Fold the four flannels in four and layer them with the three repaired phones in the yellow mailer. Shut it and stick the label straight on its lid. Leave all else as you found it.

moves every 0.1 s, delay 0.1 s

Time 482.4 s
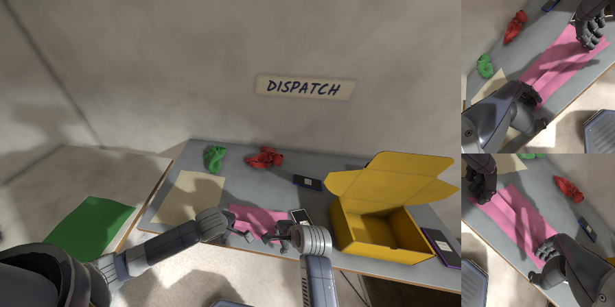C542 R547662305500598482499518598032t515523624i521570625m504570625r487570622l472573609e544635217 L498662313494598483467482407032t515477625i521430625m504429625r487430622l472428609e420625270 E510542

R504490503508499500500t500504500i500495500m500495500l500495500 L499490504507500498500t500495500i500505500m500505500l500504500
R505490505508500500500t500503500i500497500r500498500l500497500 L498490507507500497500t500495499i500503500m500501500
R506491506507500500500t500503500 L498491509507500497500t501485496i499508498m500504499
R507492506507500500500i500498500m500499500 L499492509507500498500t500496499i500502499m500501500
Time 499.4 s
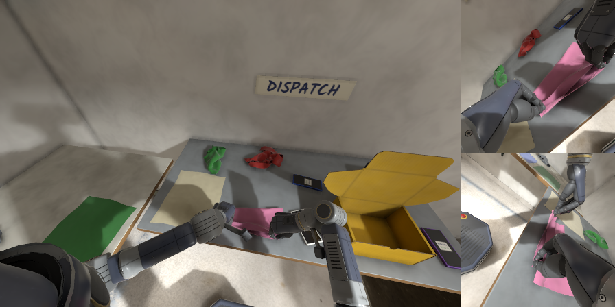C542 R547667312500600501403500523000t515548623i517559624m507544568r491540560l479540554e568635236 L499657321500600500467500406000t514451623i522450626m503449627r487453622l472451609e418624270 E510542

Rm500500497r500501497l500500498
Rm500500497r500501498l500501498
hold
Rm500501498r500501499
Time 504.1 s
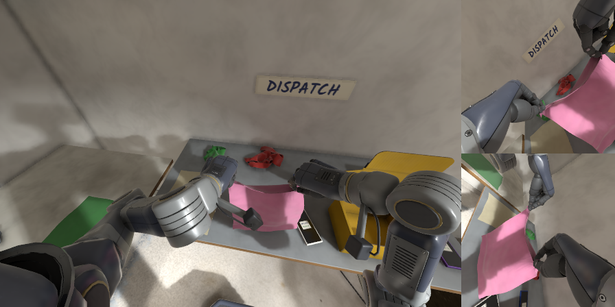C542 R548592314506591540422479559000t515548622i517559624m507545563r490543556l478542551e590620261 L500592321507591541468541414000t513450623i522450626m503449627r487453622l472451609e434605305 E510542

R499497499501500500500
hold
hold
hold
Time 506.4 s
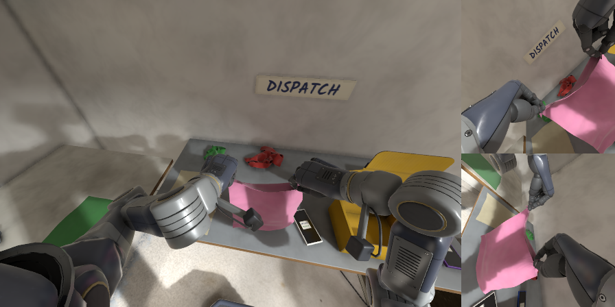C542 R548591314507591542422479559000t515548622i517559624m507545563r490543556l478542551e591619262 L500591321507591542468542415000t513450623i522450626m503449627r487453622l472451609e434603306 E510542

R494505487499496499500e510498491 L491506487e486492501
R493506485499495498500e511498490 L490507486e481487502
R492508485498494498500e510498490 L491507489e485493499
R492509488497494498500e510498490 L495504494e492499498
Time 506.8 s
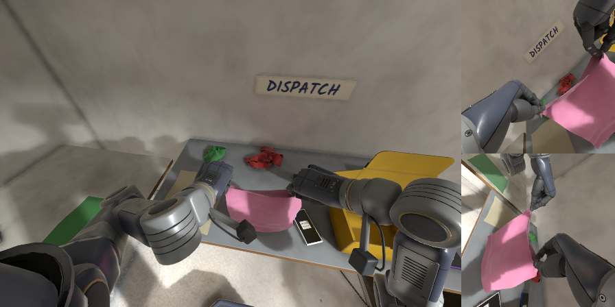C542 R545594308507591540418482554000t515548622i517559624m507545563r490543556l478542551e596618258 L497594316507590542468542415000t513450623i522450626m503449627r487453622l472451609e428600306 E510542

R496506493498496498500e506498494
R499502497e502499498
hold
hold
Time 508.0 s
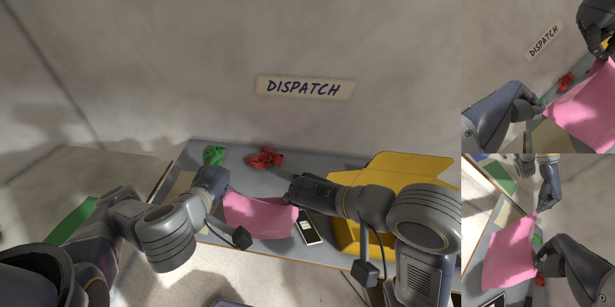C542 R544596306507592539415485550000t514548622i517559624m507545563r490543556l478542551e598618256 L496595316507591542468542415000t513450623i522450626m503449627r487453622l472451609e427600306 E510542

hold
hold
hold
hold
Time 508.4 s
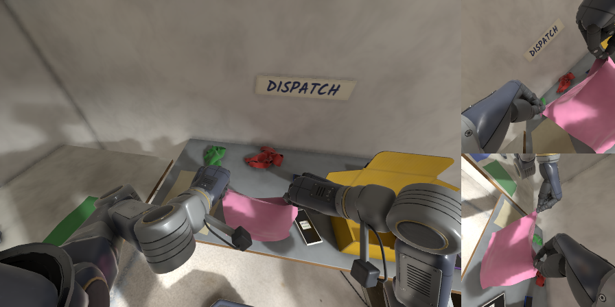C542 R544596306507592539415485550000t514548622i517559624m507545563r490543556l478542551e598618256 L496595316507591542468542415000t513450623i522450626m503449627r487453622l472451609e428600306 E510542

hold
hold
hold
hold
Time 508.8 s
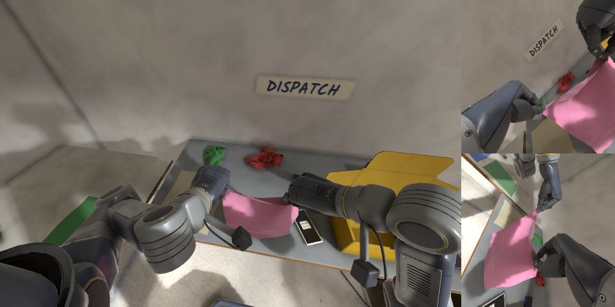C542 R544596306507592539415485550000t514548622i517559624m507545563r490543556l478542551e598618256 L496595316507591542468542415000t513450623i522450626m503449627r487453622l472451609e428600306 E510542

hold
hold
hold
hold
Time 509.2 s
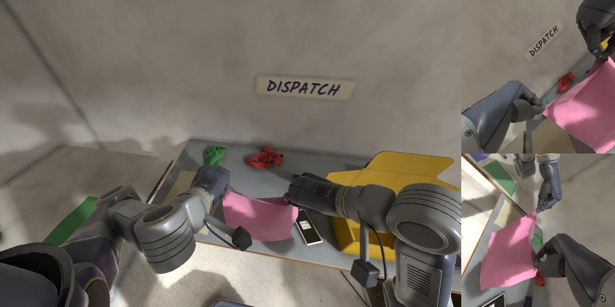C542 R544596306507592539415485550000t514548622i517559624m507545563r490543556l478542551e598618256 L496595316507591542468542415000t513450623i522450626m503449627r487453622l472451609e428600306 E510542

hold
hold
hold
hold
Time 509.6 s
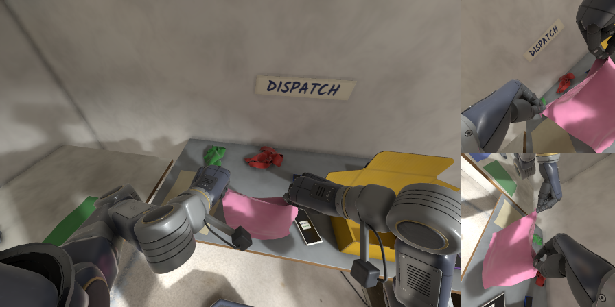C542 R544596306507592539415485550000t514548622i517559624m507545563r490543556l478542551e598618256 L496595316507591542468542415000t513450623i522450626m503449627r487453622l472451609e428600306 E510542

hold
hold
hold
hold
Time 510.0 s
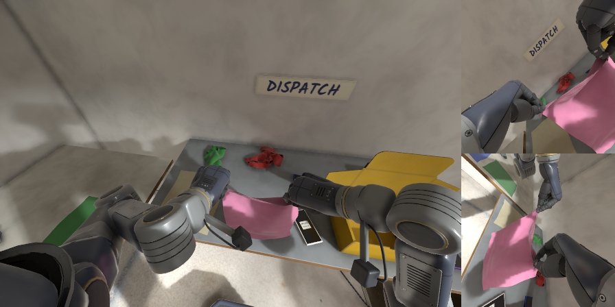C542 R544596306507592539415485550000t514548622i517559624m507545563r490543556l478542551e598618256 L496595316507591542468542415000t513450623i522450626m503449627r487453622l472451609e428600306 E510542

hold
hold
hold
hold
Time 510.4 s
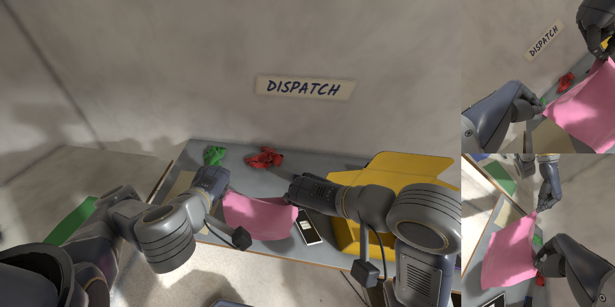C542 R544596306507592539415485550000t514548622i517559624m507545563r490543556l478542551e598618256 L496595316507591542468542415000t513450623i522450626m503449627r487453622l472451609e428600306 E510542

hold
hold
hold
hold
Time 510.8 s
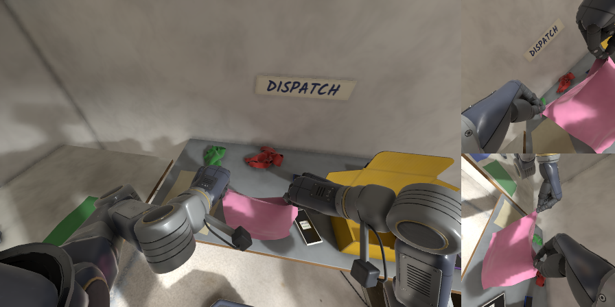C542 R544596306507592539415485550000t514548622i517559624m507545563r490543556l478542551e598618256 L496595316507591542468542415000t513450623i522450626m503449627r487453622l472451609e428600306 E510542

hold
hold
R499502500500498500500 L499503501
R498505501500497499500 L497507502
R498508504499496498500 L496510505501499500500
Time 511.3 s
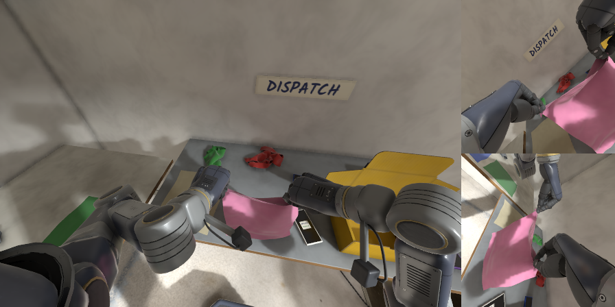C542 R544597306506592538414485549000t514548622i517559624m507545563r490543556l478542551e597618255 L495596316507591542468542415000t513450623i522450626m503449627r487453622l472451609e425602304 E510542

R498510506498494498500 L496512507e477506485
R500511509497494499500 L497513510e477505484
R501511512497495499500 L498513512498500500500e481504485
R501511515496495499500 L500512515497500500500e486503488
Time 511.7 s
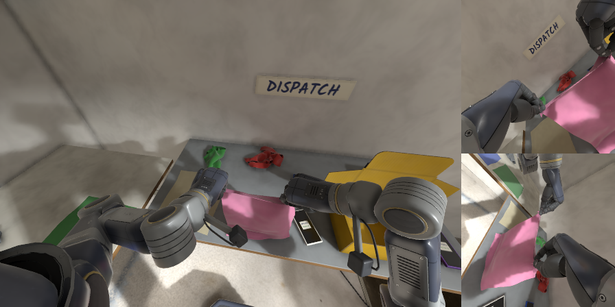C542 R543602310505593536410489542000t514548622i517559624m507545563r490543556l478542551e596619255 L494601320506590542469542415000t513450623i522450626m503449628r487453622l472451609e417604298 E510542

R502511517496495499500 L501511516497500500500
R503511517496496499500 L502511516497500500500
R503511517496496499500 L502511516497500500500
R503511516496496500500 L502511515496500501500
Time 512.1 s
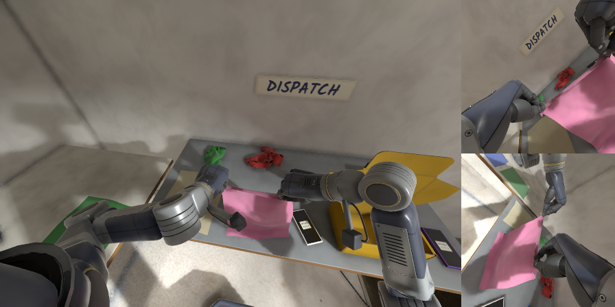C543 R544607317505595530407493537000t514548622i517559624m507545563r490543556l478542551e596618258 L495607327506593537469537413000t513450623i522450626m503449628r487453622l472451609e413605294 E510542

R503511516496497500500 L502511515495500501500
R503511516496497500500 L502511515495500501500
R502511515496497500500 L502512514495500501500
R502511514496498500500 L502512513495500501500e500498502
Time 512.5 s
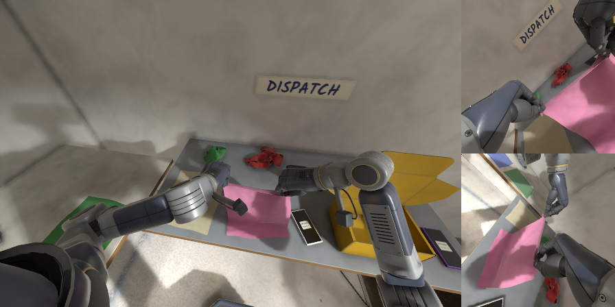C542 R545612324503597524406495533000t514548622i517559624m507545563r490543556l478542551e596617260 L496611334505595531468531411000t513450623i522450626m503449628r487453622l472451609e413605294 E510542

R502510513496498500500 L502511512496500500500e500498502
R502508510497498500500 L502508509497500500500
R502506506498499500500 L501505506498500500500
R501503503 L500502503
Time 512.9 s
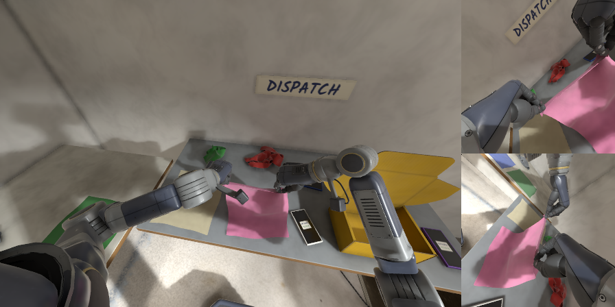C543 R546616329503598518405497530000t514548622i517559624m507545563r490543556l478542551e596615263 L497616339504597525468525409000t513450623i522450626m503449628r487453622l472451609e414604294 E510542

R500500500
hold
hold
hold
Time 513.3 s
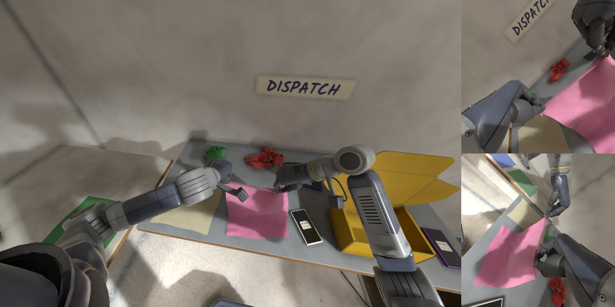C543 R546617331503598517405497530000t514548622i517559624m507545563r490543556l478542551e596615263 L497617340504597524468524409000t513450623i522450626m503449628r487453622l472451609e414605294 E510542

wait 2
R501501504 L501501503499500500500
R503502510499499500500 L502504508
R504503517 L504506513498500501500
R505505521498499501500 L505508516497500501500
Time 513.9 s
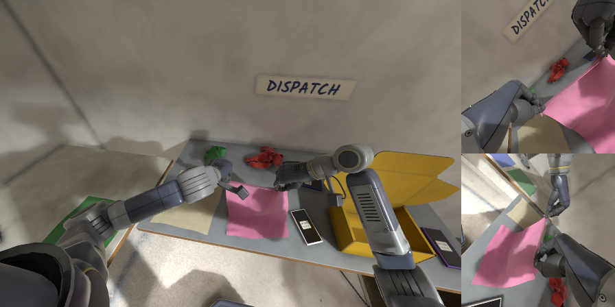C542 R547618333503599517404498529000t514548622i517559624m507545563r490543556l478542551e596614265 L497618342504597523468523408000t513450623i522450626m503449628r487453622l472451609e414605295 E510542

R506508522498499501500 L505510517497500500500
R507509522498498500500 L505512516497500500500
R506510521498498500500 L505513514496500501500e506496507
R506512520498498500500 L505514513496500501500
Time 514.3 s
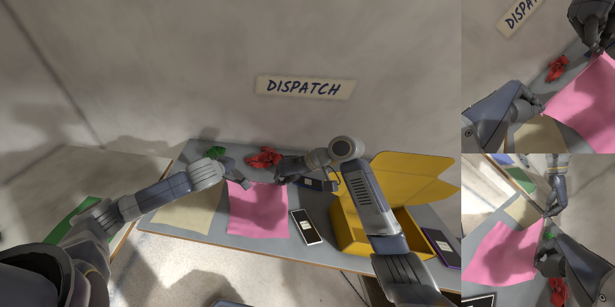C543 R550622344502599513404498527000t514548622i517559624m507545563r490543556l478542551e595609272 L500623350503598517467517407000t513450623i522450626m503448628r487453622l472451609e417604298 E510542

R506514516497498500500 L504515510496500501500
R505514512497499500500 L504516506496500500500
R504514508498499500500 L504516503496499500500
R503515504497498500500 L503516499495499501500
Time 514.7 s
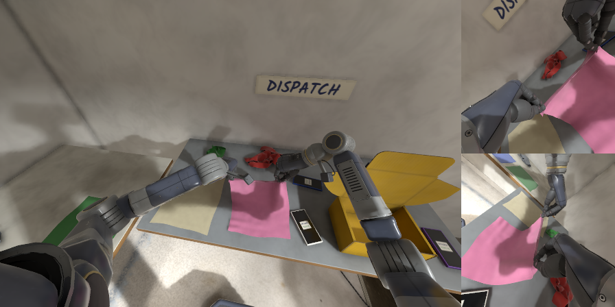C543 R552628351501600508403499525000t514548622i517558624m507545563r490543556l478542551e594607275 L502631354502599511467511406000t513450623i522450626m503448628r487453622l472451609e420605299 E510542

R503517499497498501500 L502517494495499501500
R503519495497498501500e500502498 L501519489495498501500e503505497
R502520489497498500500e501504495 L500518486495497501500e501505496
R501519485497497500500 L500516485496498500500
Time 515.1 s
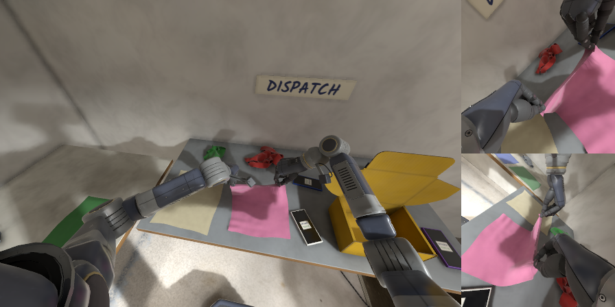C543 R553636350500600503402499522000t514548622i517558624m507545563r490543556l478542551e593608274 L503639350500600503469503405000t513450623i522450626m503448628r487453622l472451609e422607297 E510542

R500517482 L499513483498498500500
R499514481499498500500 L499512481t508463475
R499513479 L500511480500499500500
R499512478500498500500 L499510479500499500500t502508502i499499500m501499498r500496500l500499500
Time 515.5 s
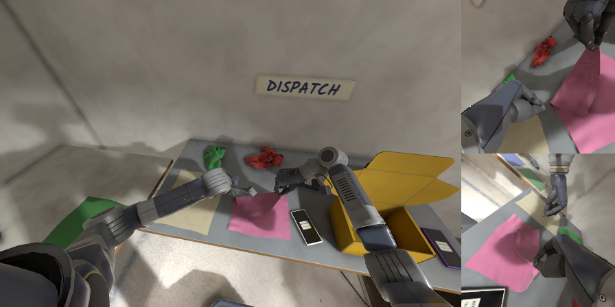C543 R553643344500600501402500519000t514548622i517558624m507545563r490543556l478542551e593612269 L502644344500600500472500404000t513447622i522451625m503450627r487453622l472451609e421610294 E510542

R499511477 L499510479500499500500t502509502m501499499l500496500e498508490
R499511477499499500500 L499511480500498500500e498507490
R499513478499499500500 L499512480t503494497i498508497m501504498e498508489
R498513479 L499512481t503488494i499511496m500505497
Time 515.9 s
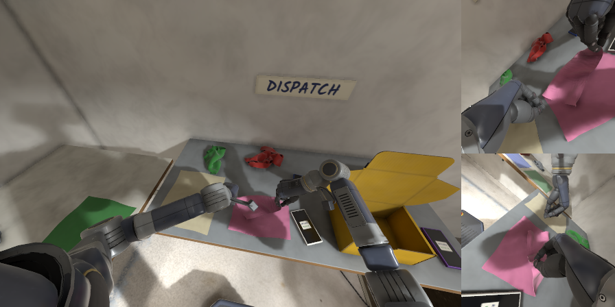C543 R553649334500600500401500517000t514548622i517558624m507545563r490543556l478542551e593618261 L502649336500600500474500403000t513451623i522448626m504449626r487449622l472448609e420614289 E510542

R499513480 L499512481t502492496i500509497m500504498
R499513480 L499512482500499500500t502498498i500505499m500502499
R499513481 L499512483t501504500i500501500m500500499
R498512482 L499511484t500508501i500498500m500499500
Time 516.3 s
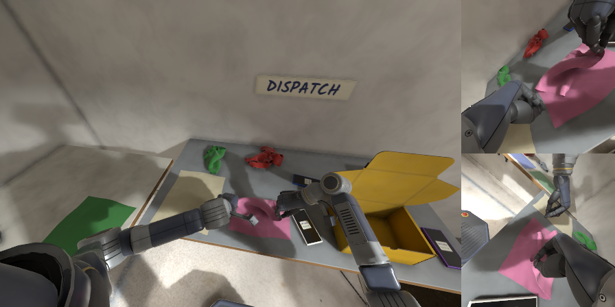C543 R553655324500600500401500516000t514548622i517558624m507545563r490543556l478542551e589625250 L502656327500600500475500403000t513451622i523450626m503450626r487449622l472447609e419619282 E510542

R498510485 L499510486t500505501
R499509487 L499509488t500503500i500499500
R499507490 L499507490
R499505492 L499504493t500502500i501498501m499499501
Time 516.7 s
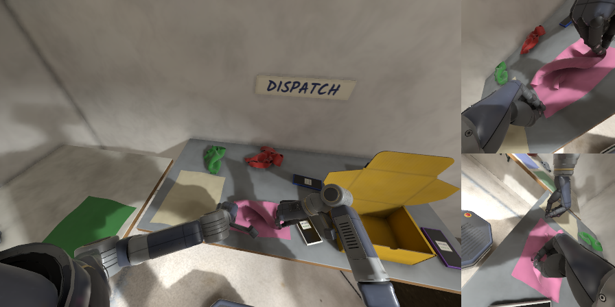C542 R552659319500600500401500516000t514548622i517558624m507545563r490543556l478542551e586628245 L502660322500600500475500403000t513453621i523451625m503450625r487449622l472447609e418620279 E510542

Li501497501
hold
L500500499t500501500
Lt500501500
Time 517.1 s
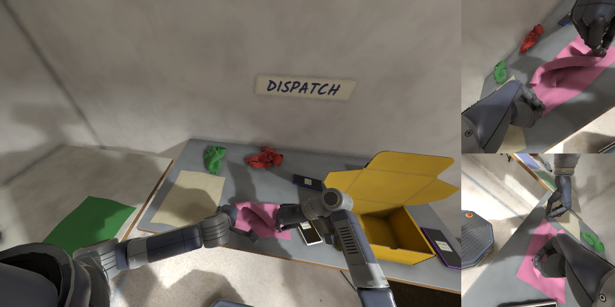C542 R552661317500600500401500516000t514548622i517558624m507545563r490543556l478542551e585629243 L502661320500600500475500403000t512455621i523451625m502449627r487449622l472447609e418620278 E510542

Li501496501
Lt500505501i502490503m500502497r500501499
Lt498520504i500471504m502510486r502509491l502504498
Lt498543504i498456502m503512467r503517472l508514485
Lt499544502i497454497m500506457r503513454l509518466
Lt502541497i497470496m500498465r501503457l505510459
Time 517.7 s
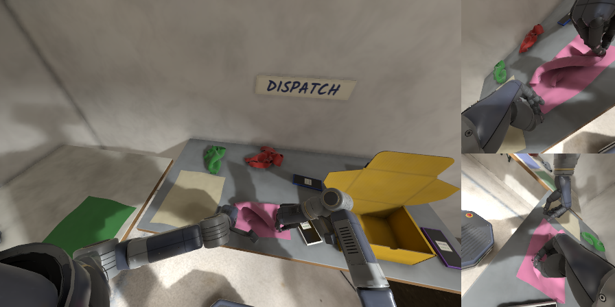C542 R552661317500600500401500516000t514548622i517558624m507545563r490543556l478542551e585629243 L502661320500600500475500403015t511473625i524428629m505458612r489459611l475452605e418620278 E510542

Li498482495m500495483r500495476l499500467
Li496490496m501498495r499496492
Lt501504499i496493497m501499497
Lr500498497l500500498
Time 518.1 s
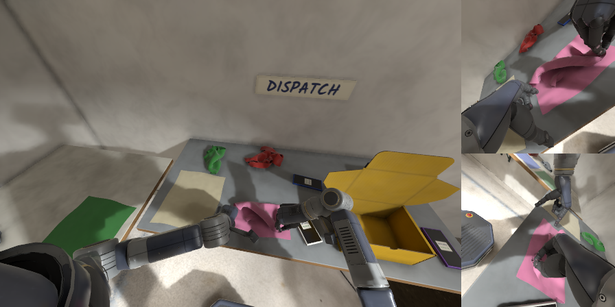C542 R552661317500600500401500516000t514548622i517558624m507545563r490543556l478542551e585629243 L502661320500600500475500403071t513513622i519398625m505456577r490461569l479461561e418620278 E510542

Lt501500500i498496498
Lt501495501i499501500r500499498
L500499500t501483502i499509501m500501499
L502498501t501482502i499510501
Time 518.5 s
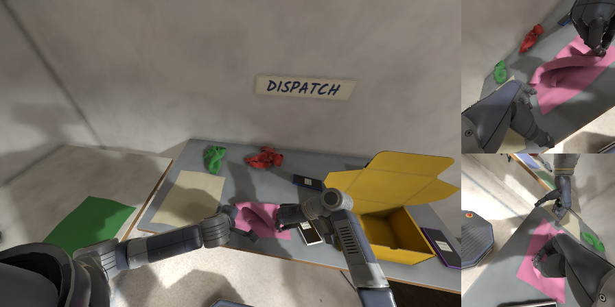C542 R552661317500600500401500516000t514548622i517558624m507545563r490543556l478542551e585629243 L502661320500600500475500403068t514511623i516400626m506455575r490460566l479461560e418620278 E510542

L504496501500501500500t501484501i499507499m501501499
L505494502500502500500t500487500
L506494503500502500500t500488500
L507494504500502500500t500488500i500505499
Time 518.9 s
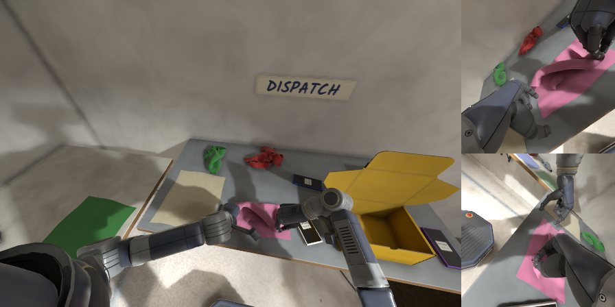C542 R552661317500600500401500516000t514548622i517558624m507545563r490543556l478542551e585629243 L504659322500600500473500404040t515489624i515411626m506456574r490460566l479461560e420620280 E510542

L507495504500502500500t500489500i500510500e506497510
L508496504501502500500t500491500i500511500
L508496504501503500500t500494500i500511500
L508497504500503500500t500499500i500511500
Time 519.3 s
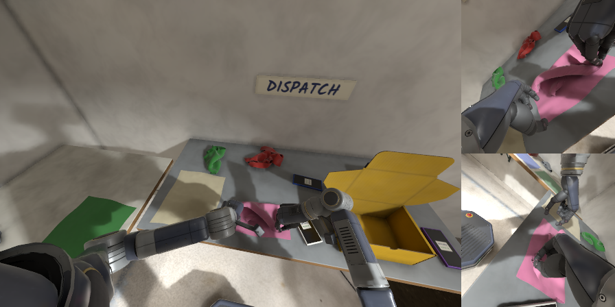C542 R552661317500600500401500516000t514548622i517558624m507545563r490543556l478542551e585629243 L507657324500600500469500405023t515478624i515422626m506456574r490460566l479461560e423619284 E510542

L507498504500502500500t500499500i500506500
L507499504t500501500
L508500503500501500500t501490498i501510498m500500499r500500499l500499498
L508500503500502499500t501500500i500502500m499500500r500499500l500500499
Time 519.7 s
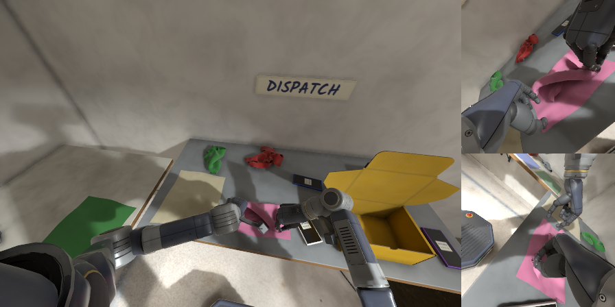C542 R552661317500600500401500516000t514548622i517558624m507545563r490543556l478542551e585629243 L510657326500600500468500405020t515477624i515428626m507457574r490460566l479461560e425619286 E510542

L508501504t501491498i501510498m500500499r500500499l500500499
L508502504500501500500t500503501i499497501m500500501r500500501l500500501
L508503504
L508503504501501500500i499495501
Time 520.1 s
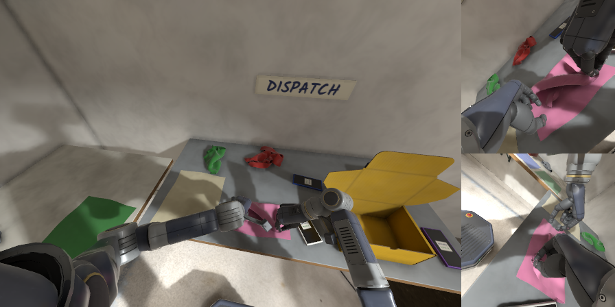C542 R552661317500600500401500516000t514548622i517558624m507545563r490543556l478542551e585629243 L515658328500600500465500406014t515473624i515433625m506457574r490460566l478461560e428619289 E510542

L507504503
L506504503500501500500
L505503502
L504502501
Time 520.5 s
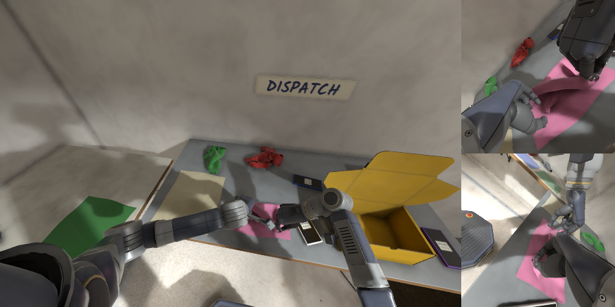C542 R552661317500600500401500516000t514548622i517558624m507545563r490543556l478542551e585629243 L517659330500600500464500407016t515475624i515431626m506457574r490460566l478461560e430619290 E510542

L502502500
hold
hold
L500503500
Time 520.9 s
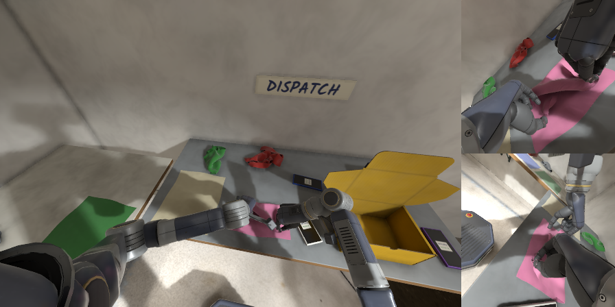C543 R552661317500600500401500516000t514548622i517558624m507545563r490543556l478542551e585629243 L518660330500600500464500407016t515475624i515431626m506457574r490460566l478461560e431619290 E510542

L500506500
L500508499
L499509500e498500499
L499509500
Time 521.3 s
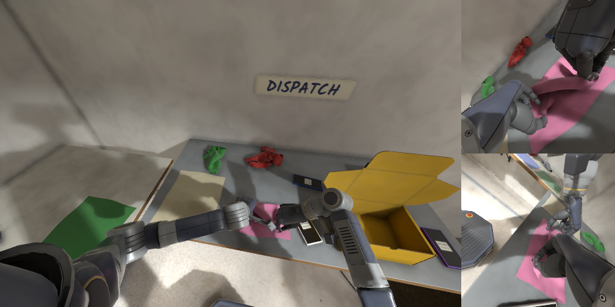C543 R552661317500600500401500516000t514548622i517558624m507545563r490543556l478542551e585629243 L518663330500600500464500407016t515475624i515431626m506457574r490460566l478461560e432619289 E510542

L500507500
L500504500
hold
hold
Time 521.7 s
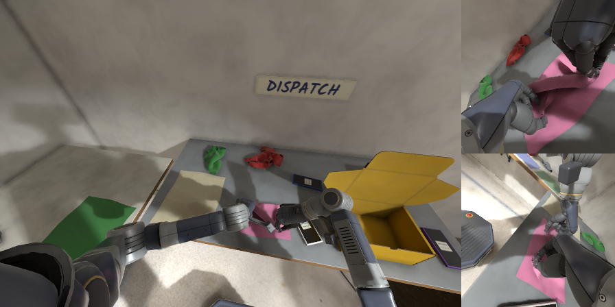C543 R552661317500600500401500516000t514548622i517558624m507545563r490543556l478542551e585629243 L518666331500600500464500407016t515475624i515431626m506457574r490460566l478461560e431620289 E510542

hold
L500499500t500494500i500506500
L501499501
L502500502i500506500
L502500502t500495500i501506500
L502499502i501506500
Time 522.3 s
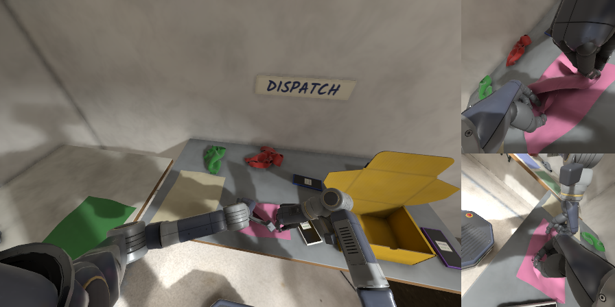C543 R552661317500600500401500516000t514548622i517558624m507545563r490543556l478542551e585629243 L519666331500600500464500407008t515470624i515437626m506457574r490460566l478461560e432619290 E510542

L501499502t500496500i501506500
L501499501t499495500i500506500
L501500501i500507500
L502500502t500495499i501507499
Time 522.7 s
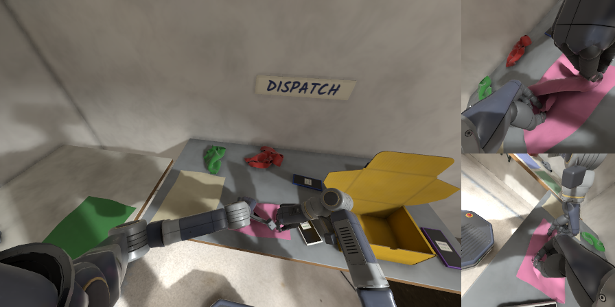C543 R552661317500600500401500516000t514548622i517558624m507545563r490543556l478542551e585629243 L520666332500600500464500407001t515466625i516442626m506457574r490460566l478461560e433619290 E510542

L502499502t500494500i501508499
Li501507498
Lt500495500
Li501504499
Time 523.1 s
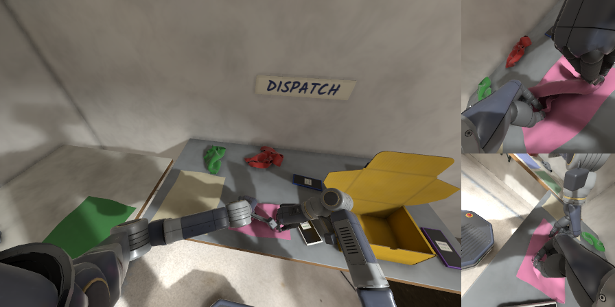C543 R552661317500600500401500516000t514548622i517558624m507545563r490543556l478542551e585629243 L520666333500600500464500407000t514463626i516448626m506457574r490460566l478461560e434619291 E510542

Lt502487495i502511496m500500498r500500498l501500499
Lt502479492i503519492m500500497r500500497l501500497
L497497497t503474489i504524489m500500497
L494494495m500500497r500500497
L492492494m500500497r500500497l501500497
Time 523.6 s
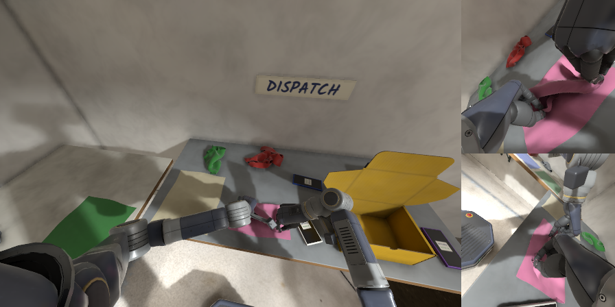C543 R552661317500600500401500516000t514548622i517558624m507545563r490543556l478542551e585629243 L520665333500600500464500407000t515462625i518449626m506457571r490460564l479461557e433619291 E510542

L490491493m500500497
L489491493m500500497r500500497
L489492493m500500497r500500497l500500498e489498497
L488492493m500500497l500500498
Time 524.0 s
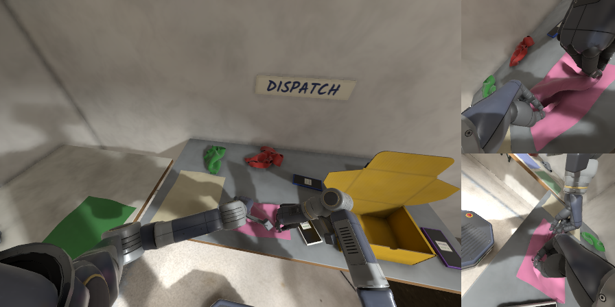C542 R552661317500600500401500516000t514548622i517558624m507545563r490543556l478542551e585629243 L516661330500600500464500407000t515462625i517449626m506456568r490460560l479461555e430619289 E510542

L488493494m500500497r500499497l500500498
L490494495m500500497l500499498
L491495496m500499498
Lm500499498r499499499
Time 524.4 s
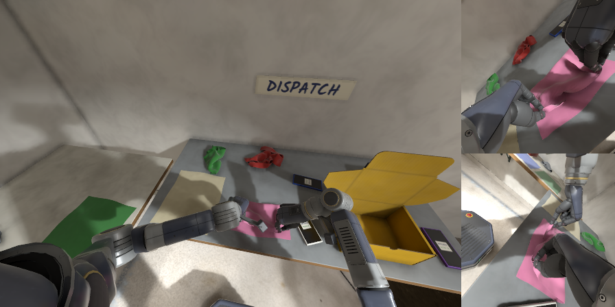C542 R552661317500600500401500516000t514548622i517558624m507545563r490543556l478542551e585629243 L511658328500600500464500407000t515462625i517449626m506456564r490459557l479460552e424619286 E510542

L498499498m500499499l500499499
Lr499499499
Lr500498499
Ll500499500
hold
R500500498 L497501498
